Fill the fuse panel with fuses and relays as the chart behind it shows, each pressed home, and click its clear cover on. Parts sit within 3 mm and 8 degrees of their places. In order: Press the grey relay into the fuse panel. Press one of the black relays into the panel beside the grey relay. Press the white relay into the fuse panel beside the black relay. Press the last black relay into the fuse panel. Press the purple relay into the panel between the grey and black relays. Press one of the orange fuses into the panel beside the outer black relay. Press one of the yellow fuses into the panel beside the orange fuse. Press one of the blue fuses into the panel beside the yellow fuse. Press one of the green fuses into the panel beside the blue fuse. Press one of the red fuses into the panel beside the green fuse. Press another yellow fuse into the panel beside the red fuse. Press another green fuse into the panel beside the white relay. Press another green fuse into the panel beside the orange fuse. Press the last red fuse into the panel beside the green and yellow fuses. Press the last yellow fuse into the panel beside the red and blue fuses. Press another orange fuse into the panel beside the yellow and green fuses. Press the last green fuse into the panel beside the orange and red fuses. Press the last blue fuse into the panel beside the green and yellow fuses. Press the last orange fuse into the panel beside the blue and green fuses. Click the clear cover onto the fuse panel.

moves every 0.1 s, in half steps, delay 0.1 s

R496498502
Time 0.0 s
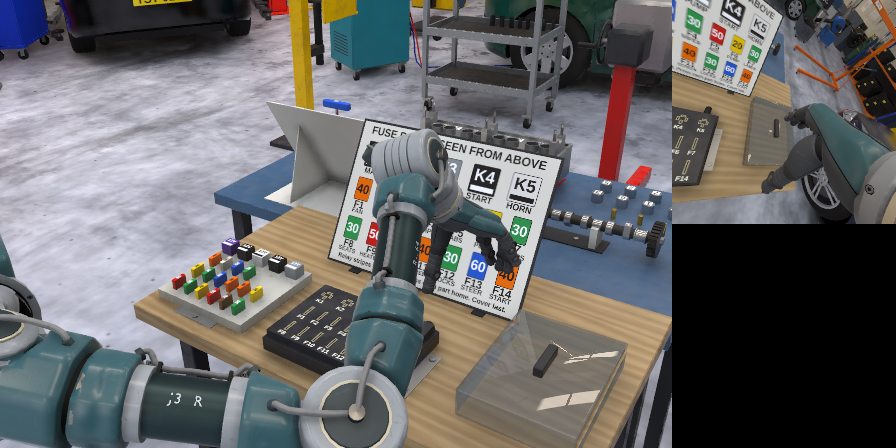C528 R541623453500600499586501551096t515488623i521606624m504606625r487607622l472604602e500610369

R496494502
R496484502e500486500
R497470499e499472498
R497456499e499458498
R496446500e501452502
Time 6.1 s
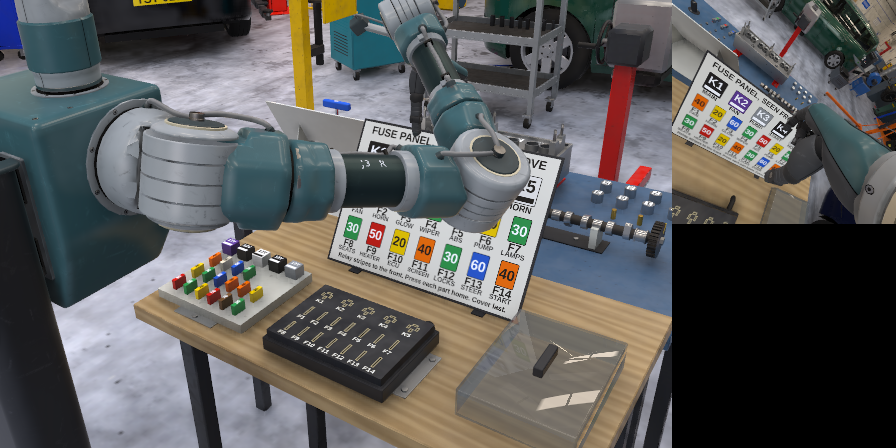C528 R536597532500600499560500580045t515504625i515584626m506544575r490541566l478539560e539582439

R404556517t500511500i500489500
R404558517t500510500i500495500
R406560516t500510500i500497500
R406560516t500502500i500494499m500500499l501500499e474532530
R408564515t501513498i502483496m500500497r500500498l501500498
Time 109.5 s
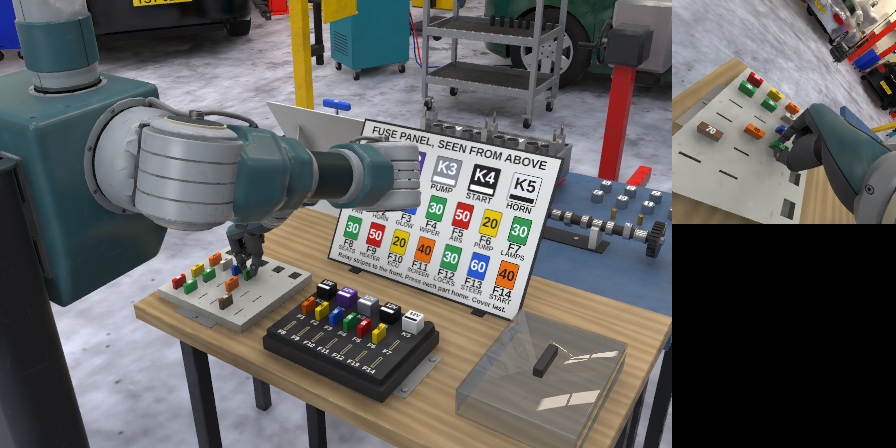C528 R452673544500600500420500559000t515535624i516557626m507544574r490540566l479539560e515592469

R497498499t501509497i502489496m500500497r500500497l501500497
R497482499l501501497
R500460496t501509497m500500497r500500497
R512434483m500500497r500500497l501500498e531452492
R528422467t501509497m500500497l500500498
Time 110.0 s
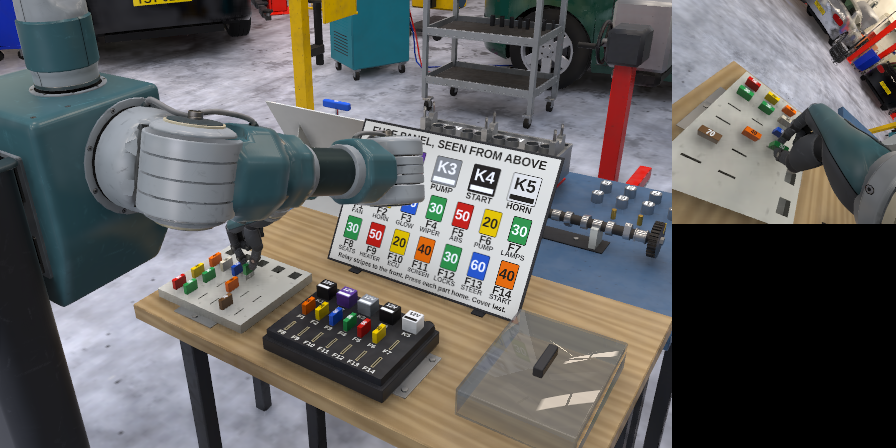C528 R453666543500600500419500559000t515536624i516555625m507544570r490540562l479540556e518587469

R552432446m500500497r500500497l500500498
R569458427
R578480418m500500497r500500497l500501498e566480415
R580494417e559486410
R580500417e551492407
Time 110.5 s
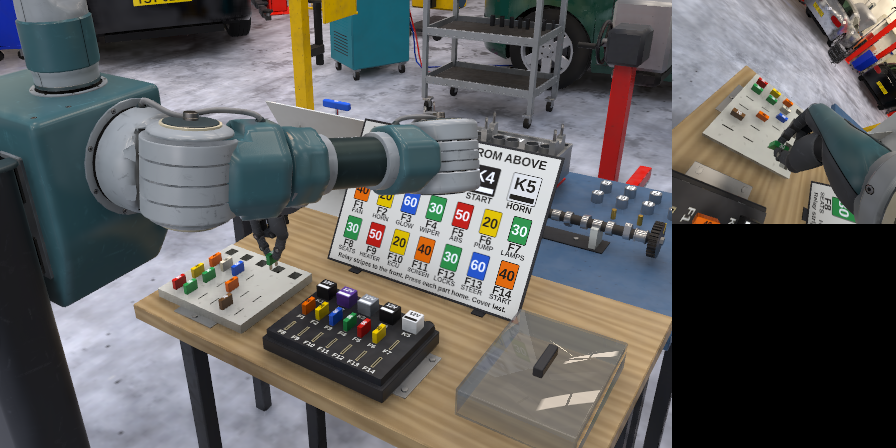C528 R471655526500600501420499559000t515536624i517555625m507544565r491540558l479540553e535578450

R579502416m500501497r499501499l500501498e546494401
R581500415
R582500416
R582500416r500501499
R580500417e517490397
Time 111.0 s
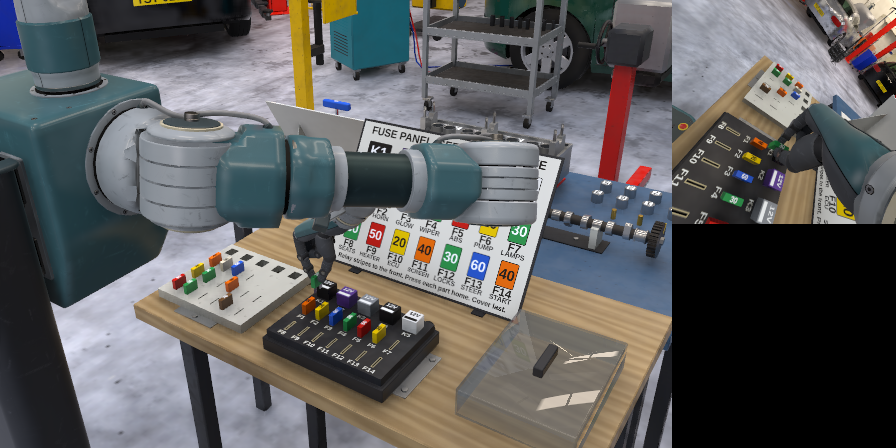C528 R492656505500600501419499559000t515536624i517555625m507545563r490541557l478541551e544577423

R580500417e510488400
R579500420r500502499e504490401
R576502424e498492412
R568506430
R556512442
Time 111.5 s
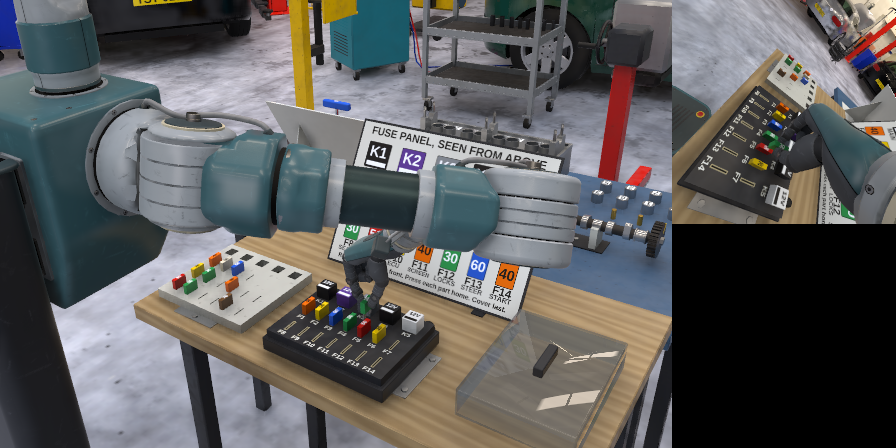C528 R512656485500600501419499559000t515536624i517555625m507545563r490543556l478541551e545575400

R543518455
R525520475
R511518486
R503510496499500498500
R497504499
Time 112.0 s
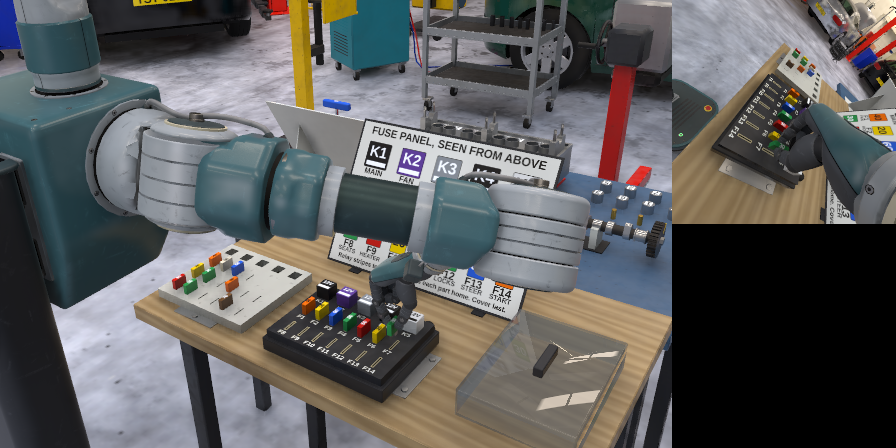C528 R519660478500600500419500559000t515536624i517555625m507545563r490543556l478541551e544575394

hold
hold
R497500499
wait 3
R497506499500506500500
R500512500501510502500
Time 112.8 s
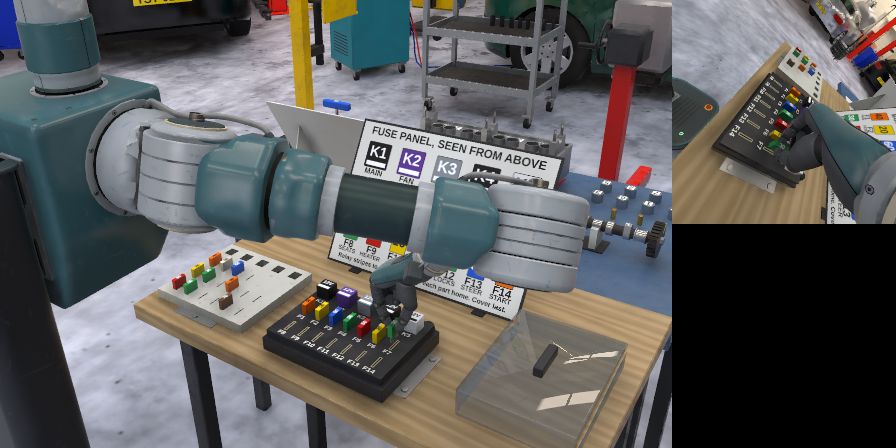C528 R519661478500600500420500560000t515536624i517555625m507545563r490543556l478541551e544576394

R499516498501508502500
R497512499
R496510500
R498510501
hold
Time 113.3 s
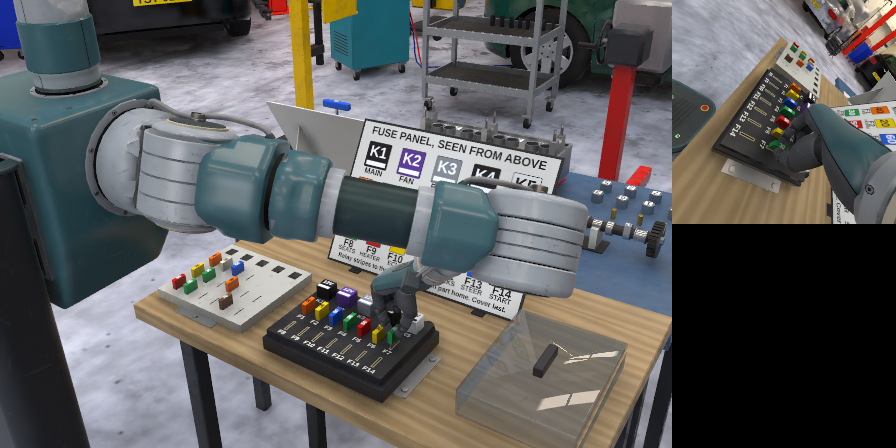C528 R519665478499600501422499563000t515536624i517555625m507545563r490543556l478541551e544577394

R497502499
hold
hold
R501504497t503518494i503483493m500499501r500500501l500500501
R502506495t505529487i506472485m500499502
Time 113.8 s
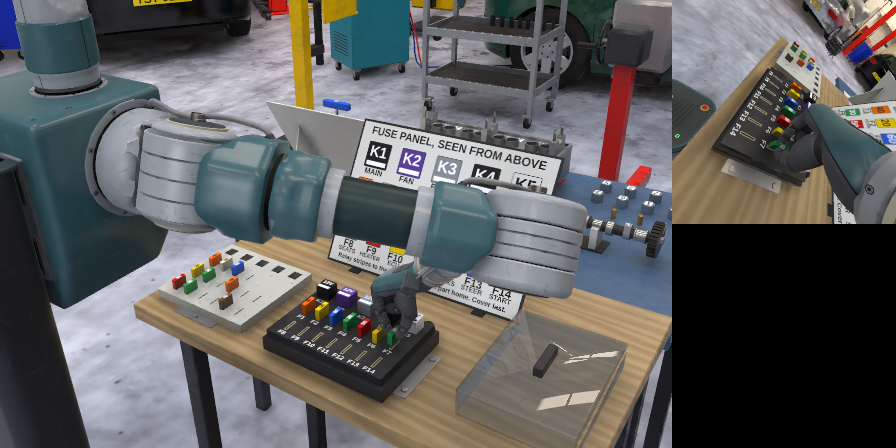C528 R520665478499600501422499563000t515536624i517555625m507545563r490543556l478541551e544577394

R502508495t505534482i506466480m500500501
R500512496
R499516498i507466480m500501499l500500499
R499518498r500500499
R500520496t505532483
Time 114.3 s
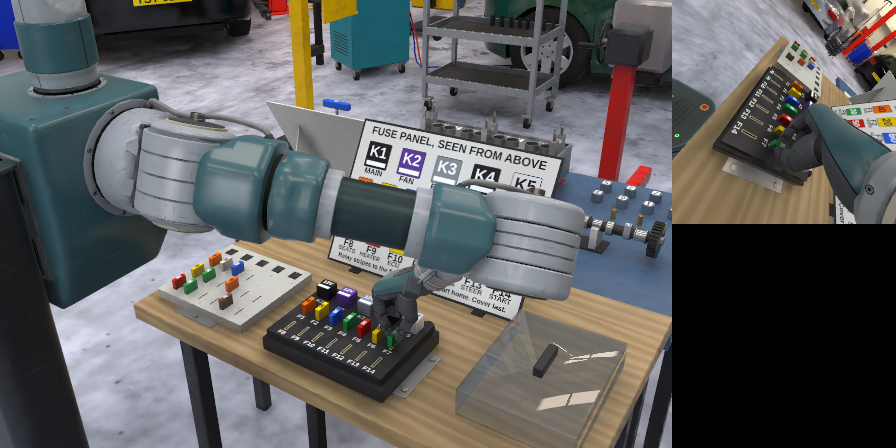C528 R520666478499600501422498563000t515538623i517555625m507545563r490543557l478541551e544578395

R500522496
R501520497
hold
hold
hold
hold
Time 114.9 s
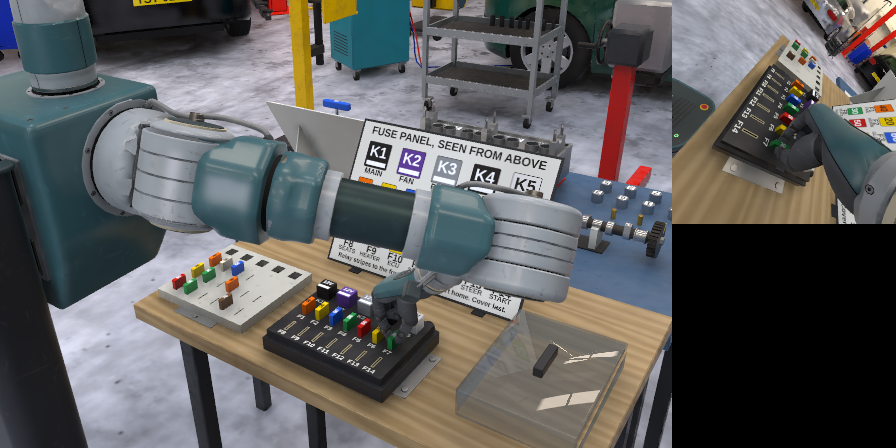C528 R520668478499600501422498563000t515538623i516555625m507545563r490543556l478541551e544579395

R500508496t502517493i503481492
R499502498t500501500i500499500
R498502496t500499500i499501500
R496498495t499498500i497501499
R496480497t499498500i499501499e502484495
R493464503t500497500i499501499
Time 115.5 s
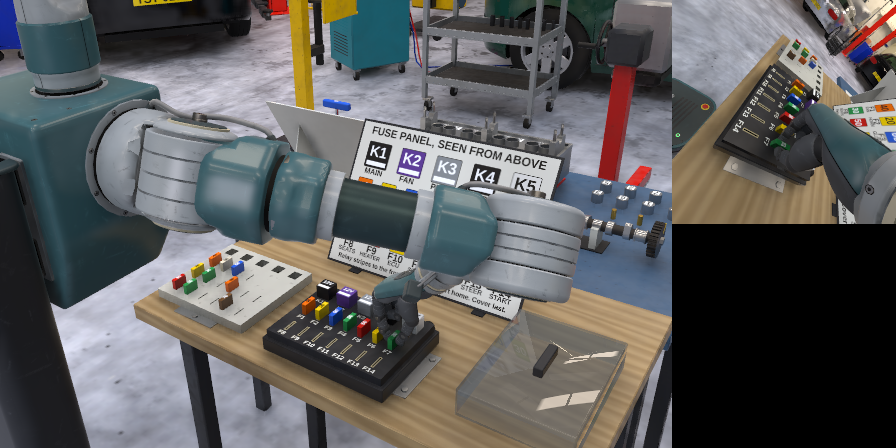C528 R520667477499600501422499563001t515536623i517559626m507545563r490543556l478541551e544578395

R467458518
R435464536i499502500m500500502r500499501l500499501
R411476551t500499500m500501504r500499502
R403490557500498500500t500498501m500499505r500498506l501498505e507506570
R399498557m499498507r500499504l501499504e504508582
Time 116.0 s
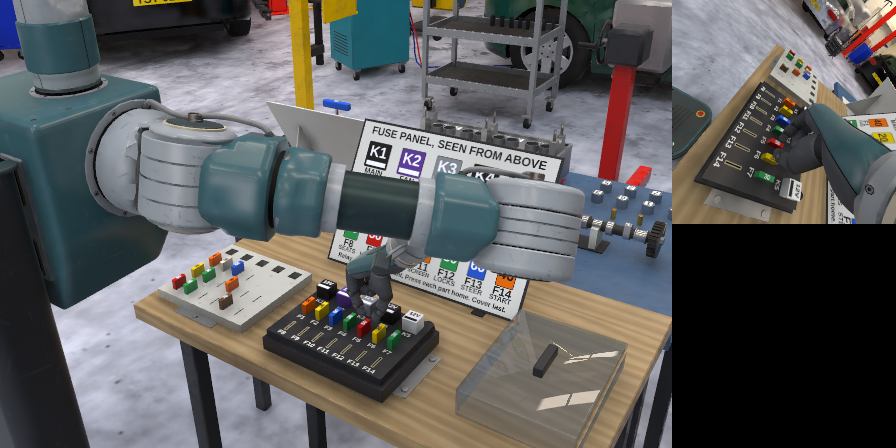C528 R507659485499600500422499563004t515534623i516561625m507546566r490542557l478540552e545576399

R399498557500498500500r500497504e501506586
R398498555m500499505r500498503l500500502e495508591
R398498555500498500500m500500502r500499503
R398498555m500500502l500500502
R401500556500498500500
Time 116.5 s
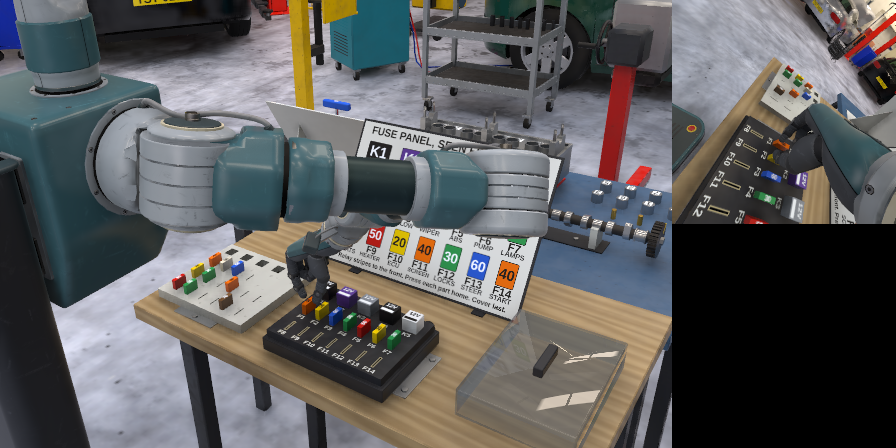C528 R480659501500600500421500561005t515532624i516561625m506543573r490539564l478539557e543579428

R401500556r500501502l501500502
R401498556e461522594
R398500555502498499500e455520592
R400500555l500500501e448518591
R401500556500498500500
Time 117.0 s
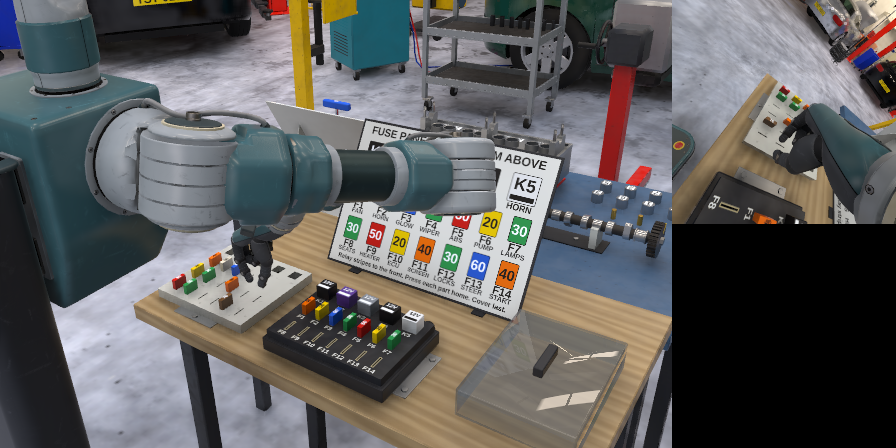C528 R455660516500600500420500560005t515532624i516561625m506543574r490540566l479539559e533584452

R401498556500498500500
R401502556
R402508556
R413522550
R427534542e432526548
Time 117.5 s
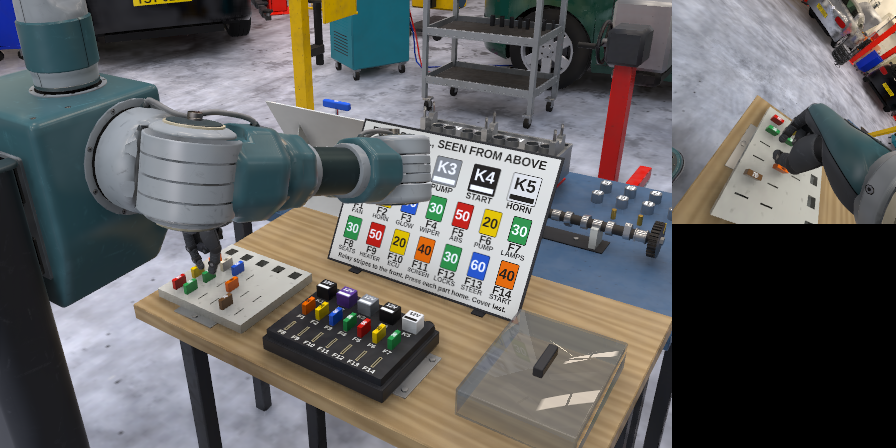C528 R431661530500600499420500559005t515532624i516561625m506543574r490540566l479539559e515590471

R452546525
R475548512
R492542502
R500528500
R501514497
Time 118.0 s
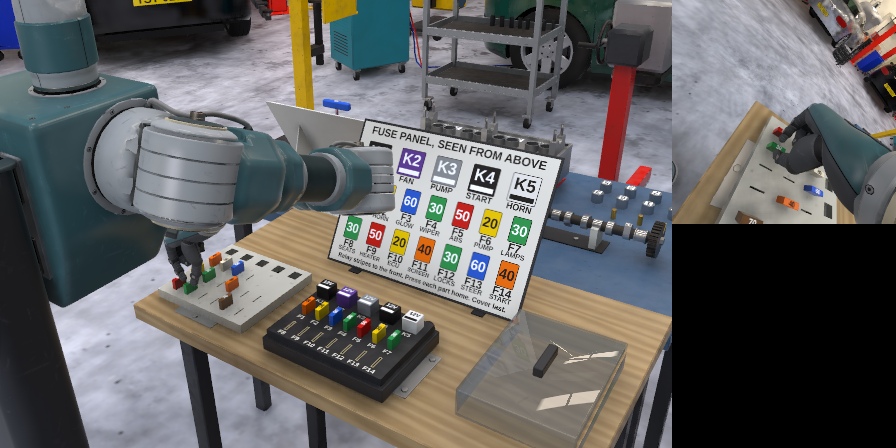C528 R424672534500600500420500559005t515532624i516561625m506543574r490540566l479539559e506597474

R499504498
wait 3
R497502499t500504500i500495500
R496502497
R496502497t500504500i501495500
Rt500504500i501495500
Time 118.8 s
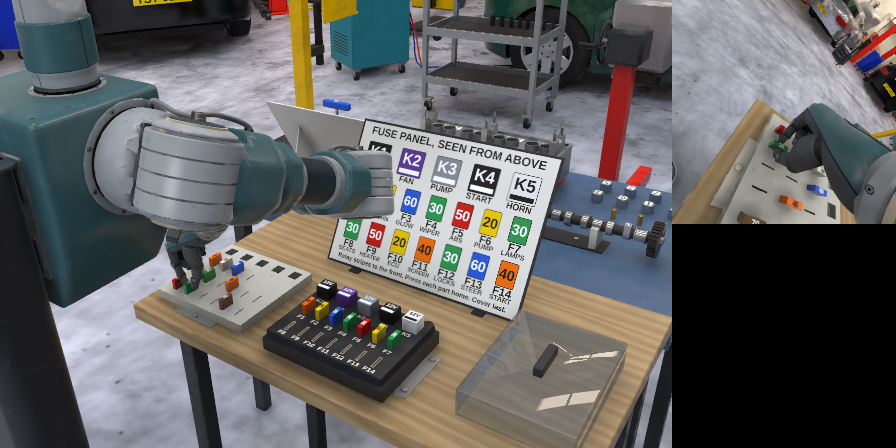C528 R424673534500600500420500559000t515535624i516558626m506543574r490540566l479539559e506597474

Rt500502499i500497499
Rt501506498i501493497m500500499r500500498l500500499
Rt501509497i502490496m500500497r500500497l501500497
R499498498i502491497
R497484499t501510497m500500497r500500497
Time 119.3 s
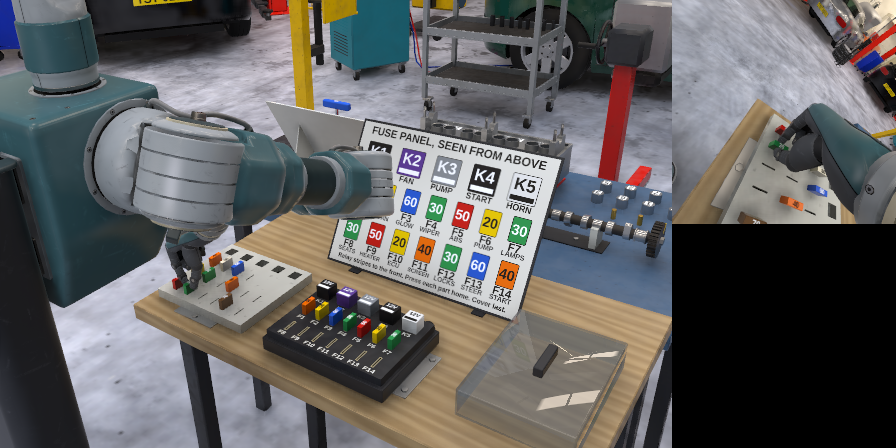C528 R424673534500600500420500559000t515536624i516555625m506543573r490540564l479539558e506597474

R500466496m500500497r500500497l500500498
R515446484t501509497m500500497l500500498
R535438470m500500497r500500497l500500498
R556448455m500500497l500501498e564462463
R572468441m500500497r499500497l500501498e572466448
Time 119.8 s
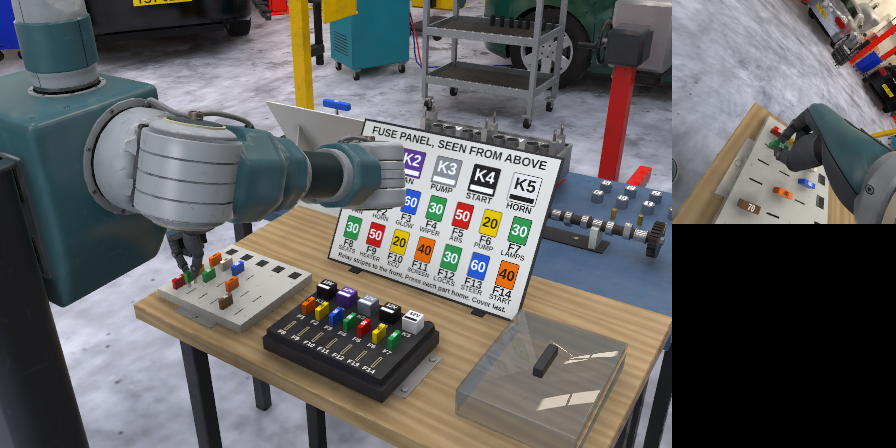C528 R429662530500600500420500560000t515537624i517556625m506543568r491540560l479540554e516590470

R582486434e575474433
R583496432m500500497r500501498l500501498e570480424
R583500433e566478420
R583502433
R582500434m500501499r499501499l500501499
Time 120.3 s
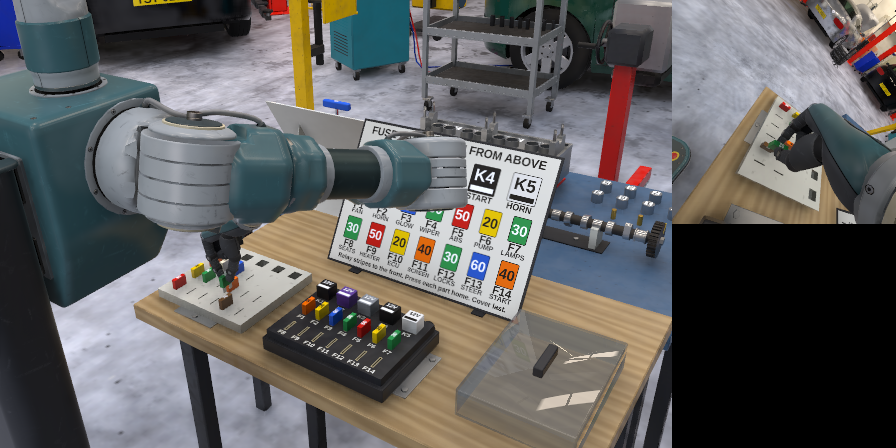C528 R450659514500600501420499560000t515537624i517556625m506544563r490541557l478541552e533585450

R580500435
R574500440
R565502447m500501500r500502499
R553502457e523474440
R542504467
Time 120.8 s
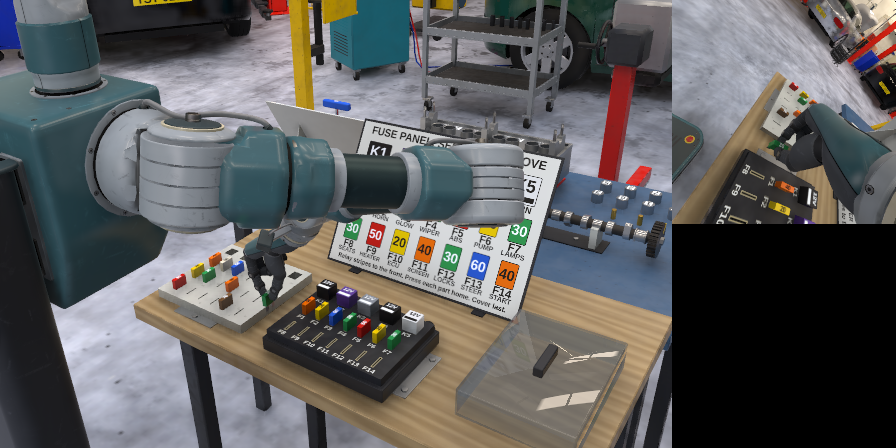C528 R470659499500600500420500559000t515537624i517556625m506545563r490542556l478542551e543579430

R525504479
R514508487
R504506494
hold
hold
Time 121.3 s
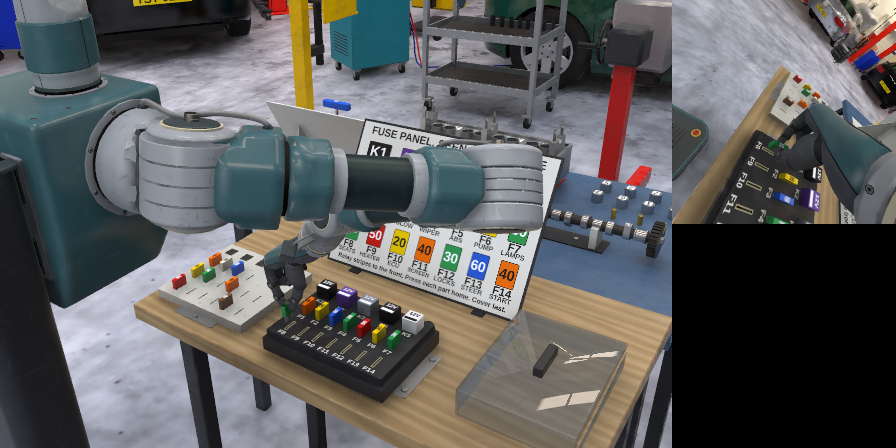C528 R476661495500600500419500559000t515537624i517556625m506545563r490543555l478542551e544578426

Rt502508498
hold
hold
R497508499504506503500
R499514498504510505500
R500516496
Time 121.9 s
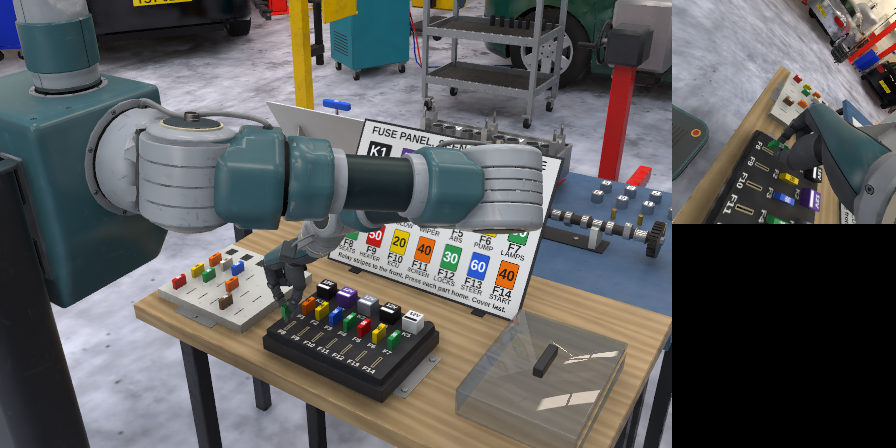C528 R475661495499600501420499560000t516536624i517556625m506545563r490543555l478542551e544578425

R499512498501502502500
R496512500
R496512500
hold
hold
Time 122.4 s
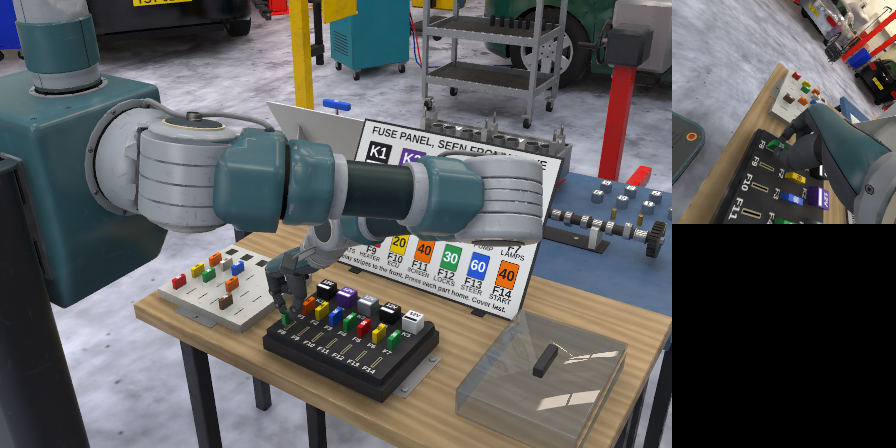C528 R476665495497600502422497563000t516537624i517556625m506545563r490543555l478542551e544581424

R497502499
hold
Rt502512496i501487495r500500501
R501504497t504523490i504477489m500499502r500499502l501499501
R502508495t506534482i507467480m500499501
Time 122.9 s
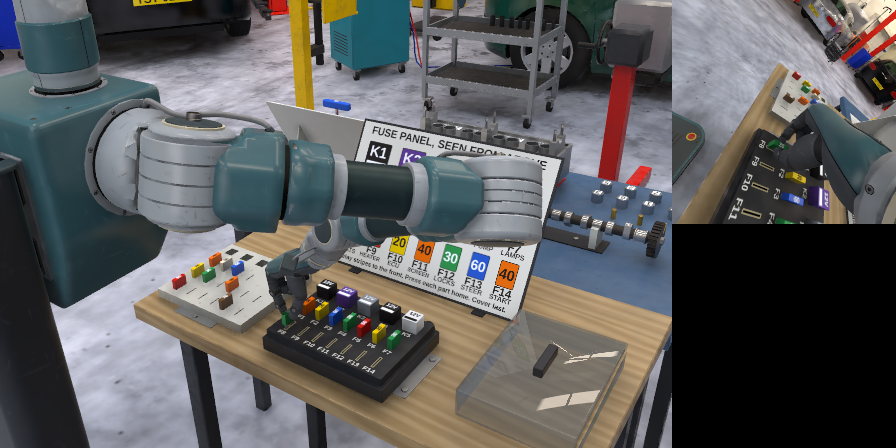C528 R476665495497600502422497563000t516537624i516555625m506545563r490543556l478542551e544581424

R502510495i507467480r499500500
R500512496t505534482i507466480m500501499r500501499
R500518496l500501499
R498520496i507466480
R499522494
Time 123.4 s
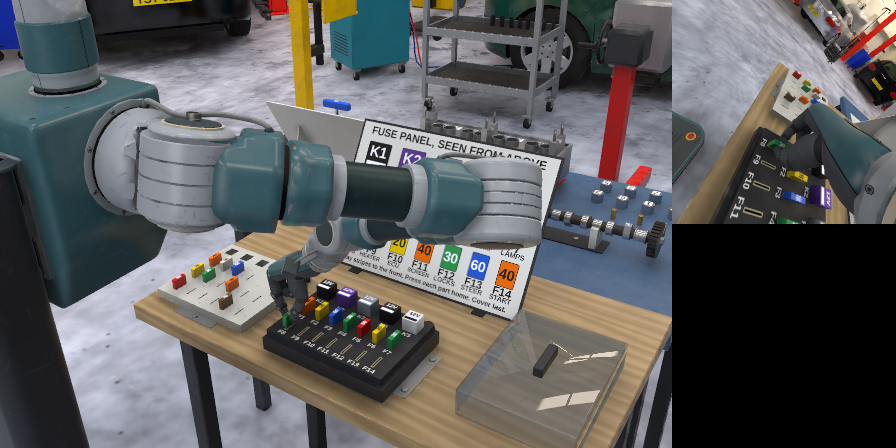C528 R476666495497600502422496562000t516538623i517555625m506545563r490543556l478541551e544582424

R499524494
R500522496
R500516496499500498500
hold
hold
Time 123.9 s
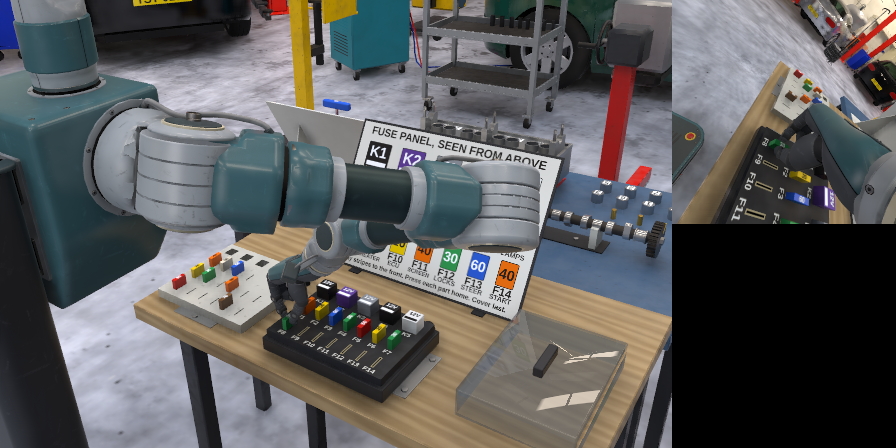C528 R476668494497600503422496562000t516539623i516555625m506545563r490543556l478542551e543583424

hold
R500510496t501518493i503481492
R498504496t499500500i500499500
R498502496t499499500i498501500
R496498495t499498500i495501499
R496482497t500498500i498501499
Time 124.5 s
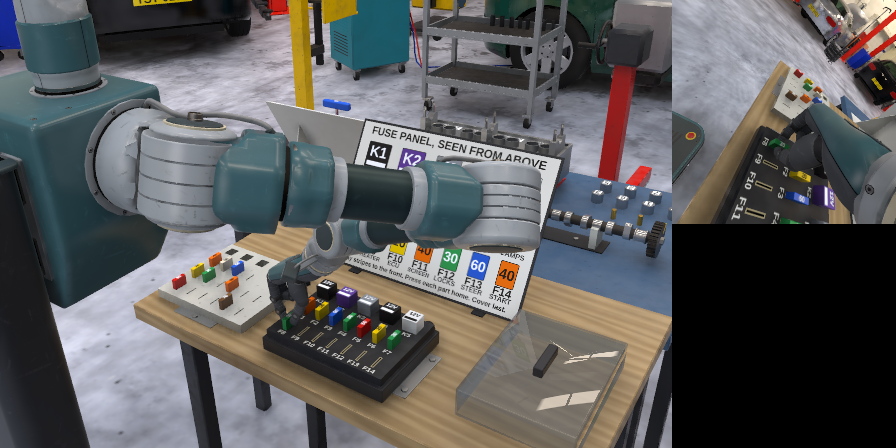C528 R476668494497600502422496563000t515537624i517559626m506545563r490543556l478542551e543583424

R493466503t500497500i499501499
R472460520i499501500
R444464540t500498500m500500502r500499502l500499501e489496556
R420478556497498499500t500498500i500502500m500498504r500498503l500498504
R411490565t500498501m500498507r500499503l501497504
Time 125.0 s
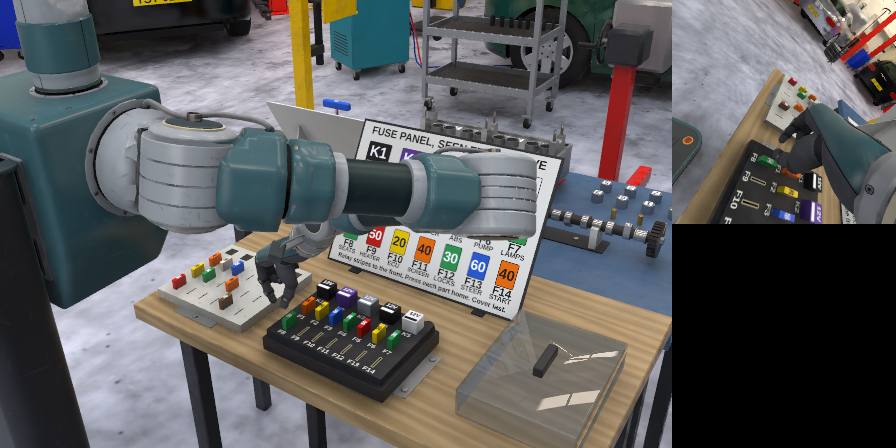C528 R469660499497600502422496563004t515534624i516560626m506545564r490542557l478541551e543581428

R409498566499498498500i500501500m500500505r500499506l501499505
R411498565501498497500m500500504r500499505
R411498565501498497500m500501503r500500504l500500503e445520593
R409500566499498498500r500500502e438514592
R410500567499498498500m500500502r500500502l500500502
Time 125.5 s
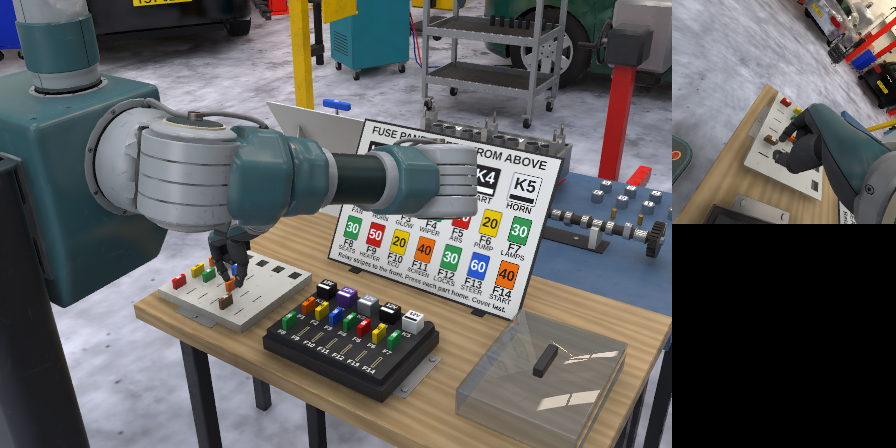C528 R447659516499600501421499561006t515532625i516562626m507544571r490541564l479540558e531587453

R409500566499498498500m500500502
R409504566l500500501
R413510564502498499500m500500501
R423524557502498499500e420518556
R437534548
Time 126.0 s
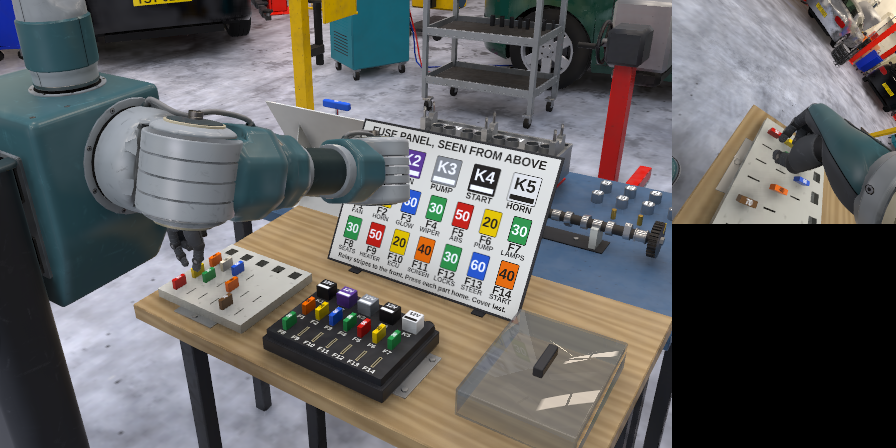C528 R423662535500600500420500559006t515532625i516562626m507544574r490541566l478539559e508592475

R458546529e448540516
R481548511e468554493
R496538502e483550484
R500524500e490534485
R499514498e495524489
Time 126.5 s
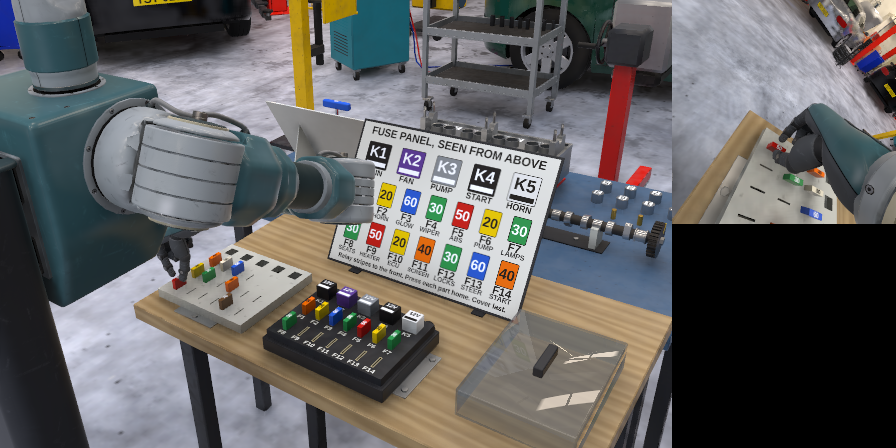C528 R418672539500600500420500559006t515532625i516562626m507544574r490541566l478539559e499602476

R499506498e497518490
R499502498e499512494
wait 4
R499500498
hold
hold
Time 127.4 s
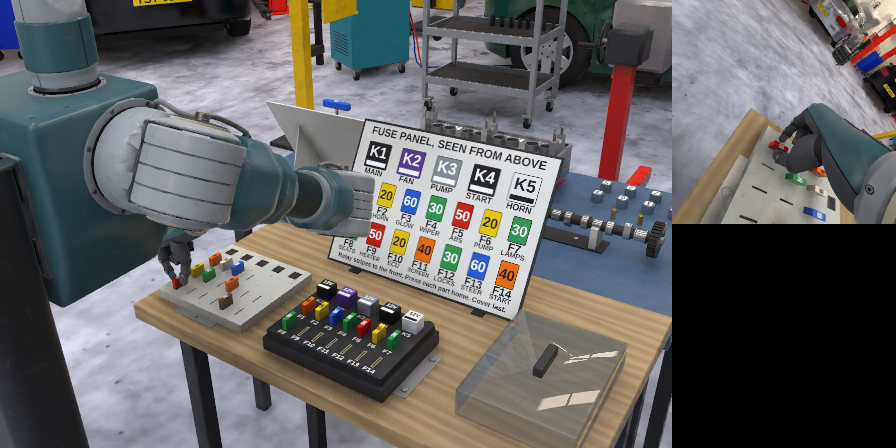C528 R418673539500600500420500560006t515532625i516562626m507544574r490541566l478539559e499604474

R499500498t500506500i500495500
R500502496
Rt500506500i501494500
Ri501496500
Rt500504498i501495498
Rt501509496i502491496m500500497r500500498l501500498
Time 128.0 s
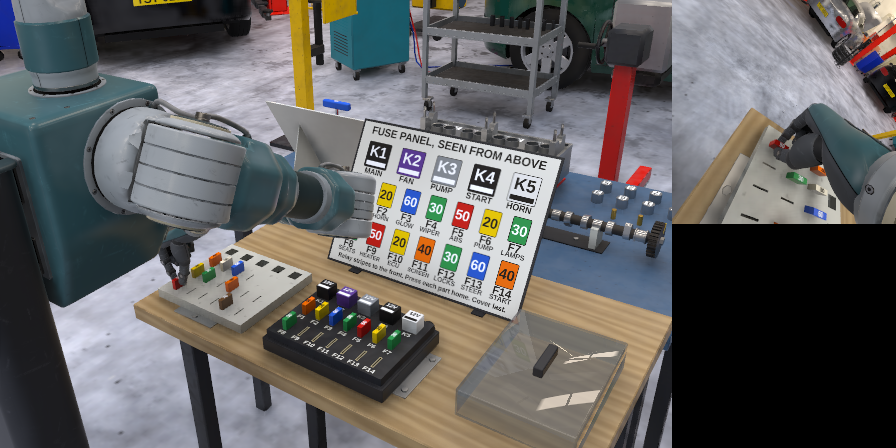C528 R418673538500600500420500560000t515537625i516558626m507544574r490541566l478539559e499605474

Rt501511496i501489496r500500497
R499496498t501510497i501490497m500500497l501501497
R499480498m500500497r500500497
R501462497m500500497r500500497l500500498
R514438487i502490496m500500497l500500498
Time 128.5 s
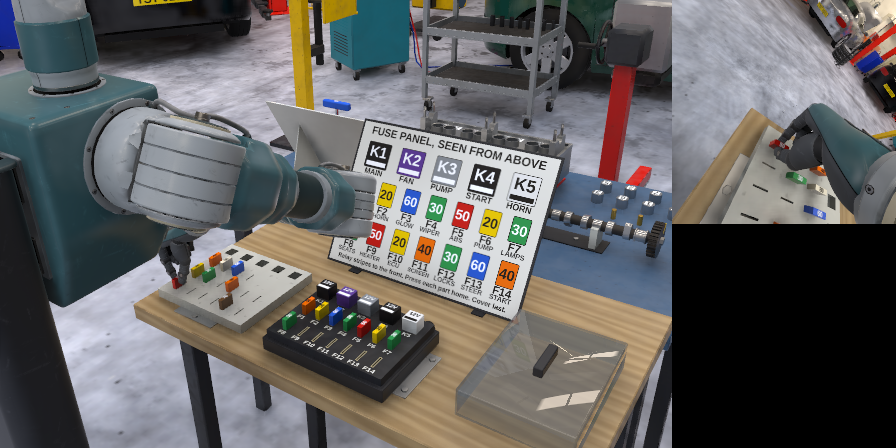C528 R418670538500600500420500560000t515537624i516557626m507544569r490541562l479540556e501603474

R532426474m500500497r500500497l500500498
R558434454
R574458438m500500497r500501497l500501498e582470450
R586480430
R590492428m500500497l500501498
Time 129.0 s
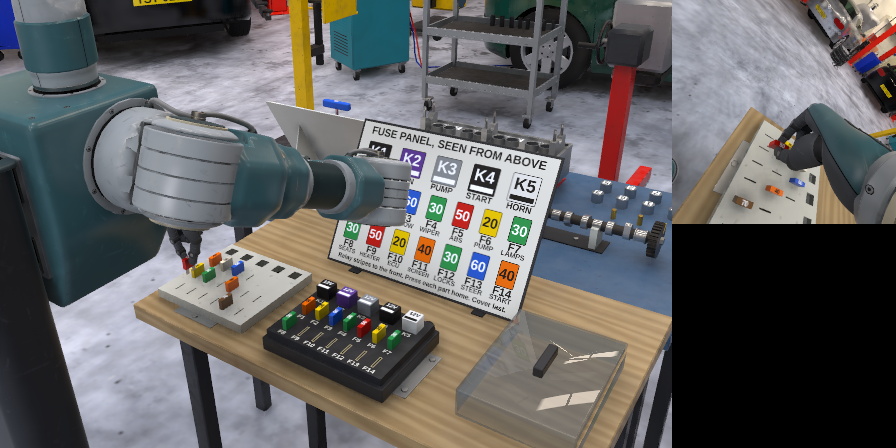C528 R431656529500600501420500560000t515537624i516556625m507544565r491541558l479541553e518596465

R590500428m500501498r499501498l500501498
R590500428
R588502429
R588502429e557470406
R588500429
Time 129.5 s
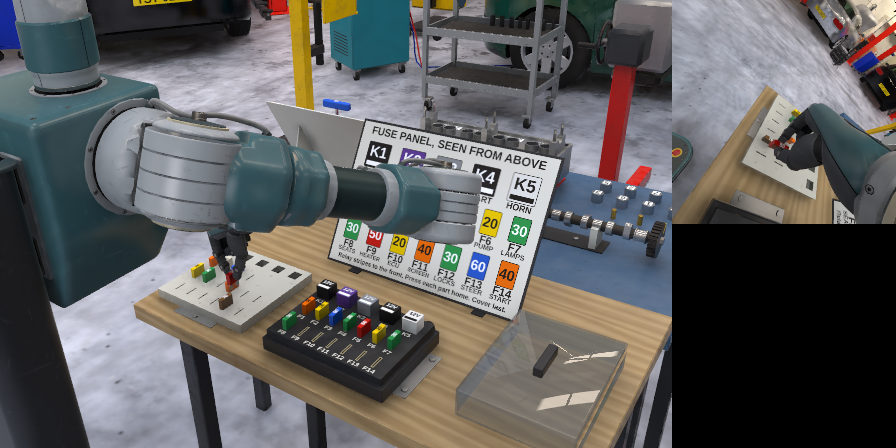C528 R455656511500600501420500560000t515537624i516556625m507545563r490542556l478542551e536591441

R587500432
R582504434
R574508440
R559512452
R544516463
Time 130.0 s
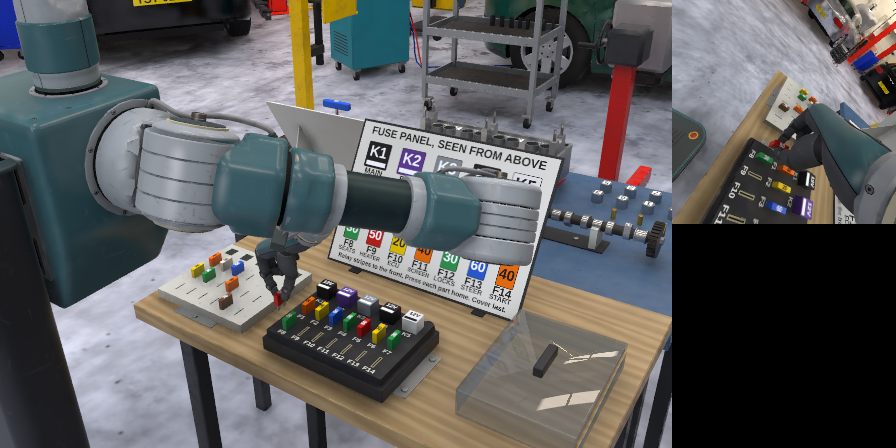C528 R476657494500600501420500559000t515537624i516556625m507545563r490542556l478542551e543585417

R527520478
R513518489
R501512497
hold
Rt502510497i501491497r500501500
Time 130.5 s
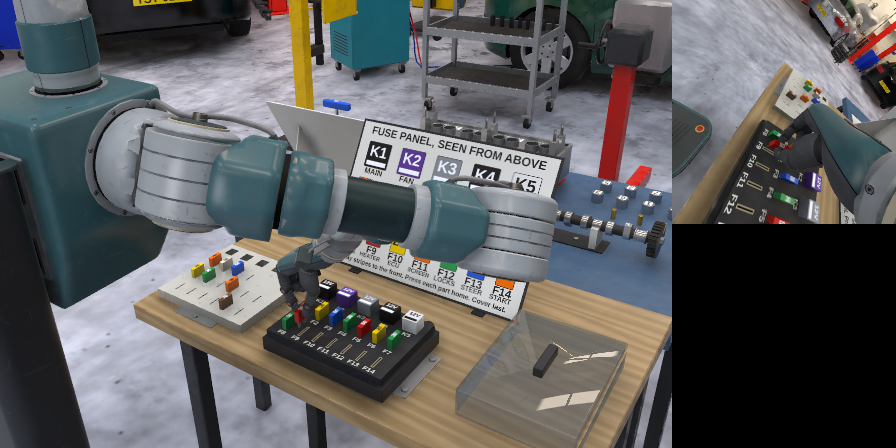C528 R482661490500600500419500559000t515537624i516556625m507545563r490542556l478542551e544585413

hold
hold
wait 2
R496500500
hold
R496500500
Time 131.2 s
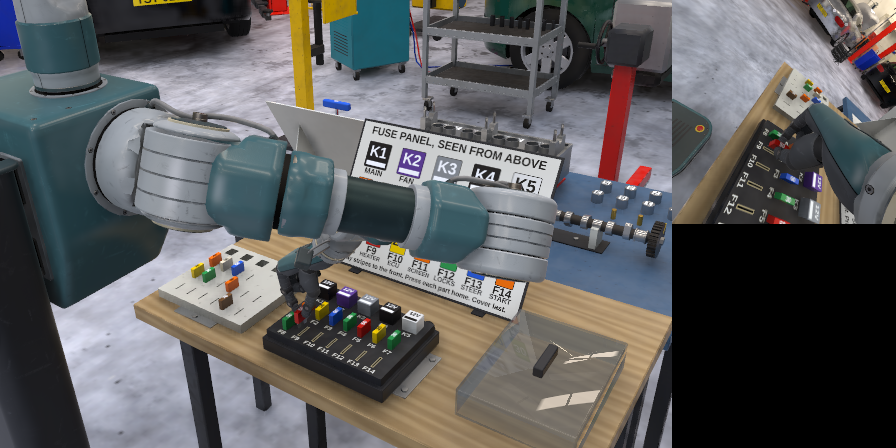C528 R481661490500600500419500559000t515537624i516557625m507545563r490543556l478542551e544585413

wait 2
R498506501501502502500
R500514500
R499516498501502502500e500500500
R497512499e501498502
R498510501
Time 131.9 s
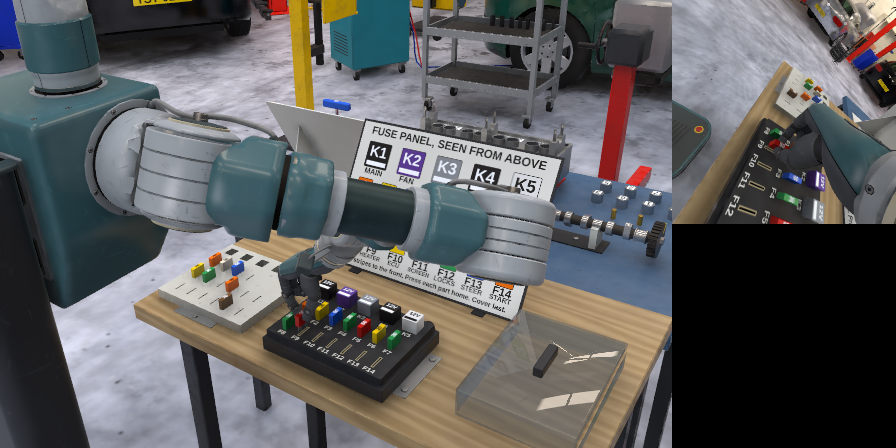C528 R482663490499600500420499560000t515537624i516557625m507545563r490543556l478542551e543586413

R497510499
hold
hold
R497502499
hold
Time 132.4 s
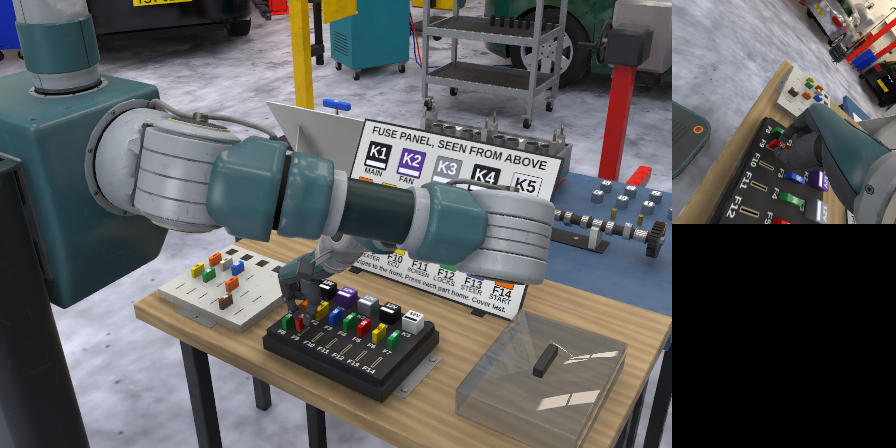C528 R482665490499600501420499560000t515537624i516557625m507545563r490543556l478542551e543586414

Rt502513495i502487495l500500501
R499504498t504524490i505476489m500499501r500500501l501499501
R500506496t505535482i507466481
R500510496i507466480
R500512496t505534482r500500499l500500499
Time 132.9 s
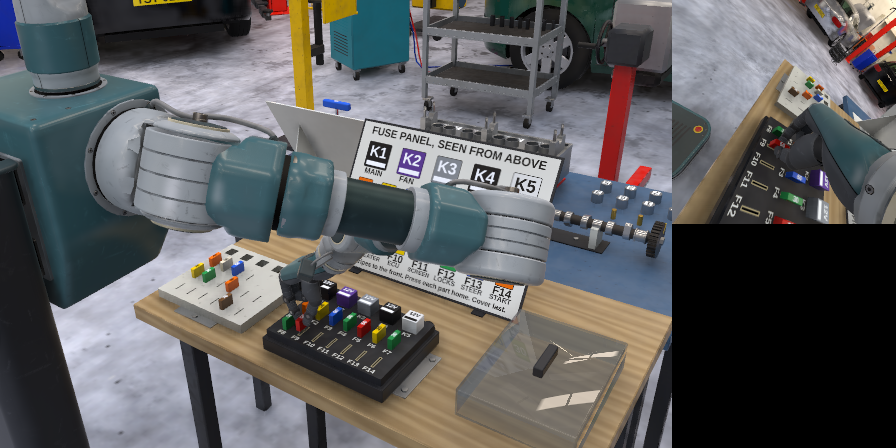C528 R482665490499600501420498560000t516539624i516556625m507544564r490543557l479541552e543586413

R501516497i507465480m500501499l500501499
R499518498
R498522496
R500524496
hold
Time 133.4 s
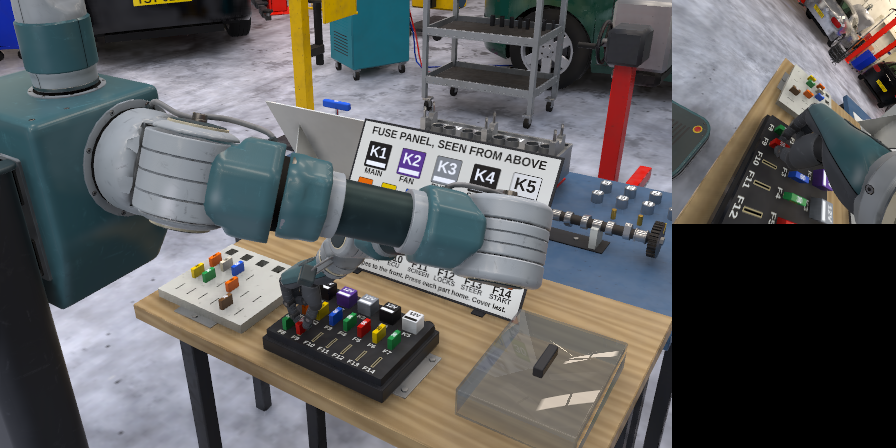C528 R482668490498600501420498560000t516540624i516557625m507545563r490543556l478542551e543588414

R500516496
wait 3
R498510496497500499500t502518493i503481492
R498504496t499500500i500499500
R499502498t500499500i500501500
R499498498t500499500i500501500
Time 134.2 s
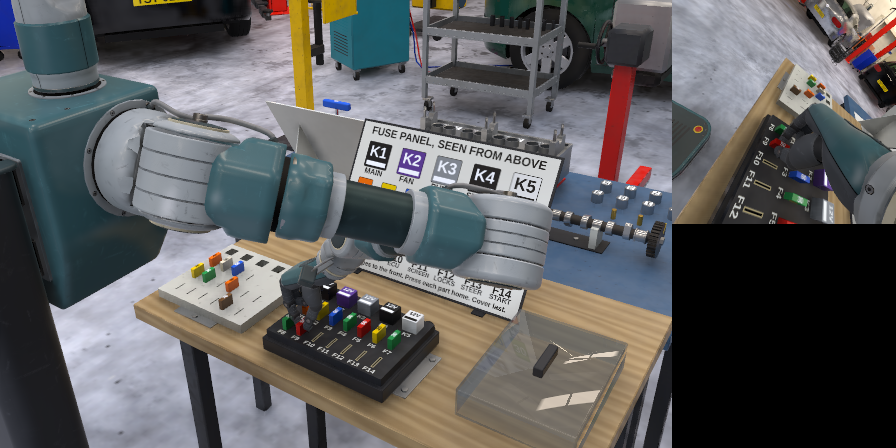C528 R482668490498600501420498560000t515538624i516558626m507545563r490543556l478542551e543588414

R497482499t500498499i500501499
R493462503t500497500i500501500
R469456528i500502499
R442464554t500497501m500500502r500499502l500499501
R422480577i500501500m500498504r500499504l500498504e481516600
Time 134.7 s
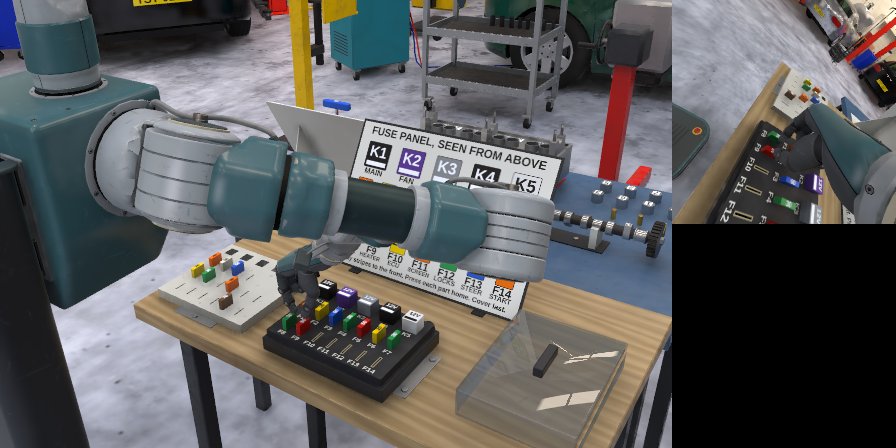C528 R477661495498600501420498560003t515535624i516561625m507545563r490542556l478542551e543587419

R416492584t500498500m499499508l501497504e471518611
R414496585t500498500m499499504r500499506l501499505
R415498583501498497500m500500502
R415498583m500500502r500499505l500500503
R414500583m500501503r500500502
